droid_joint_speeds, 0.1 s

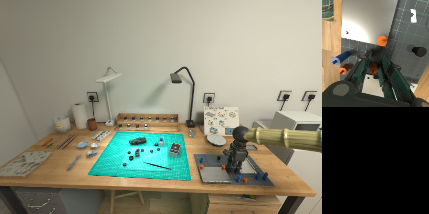R joints 145 70 19 112 -80 -69 -45, 611 -523 33, -2 0 -100, 96 -28 -2, 28. Torso joints 519. Base. Camera 141 -16 645, 91 -15 -38, -16 -99 0

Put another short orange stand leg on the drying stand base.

[0.00, 0.00, -0.01, 0.01, 0.00, 0.00, 0.01, 1.00, 0.000, 0.000, 0.000, 0.00]
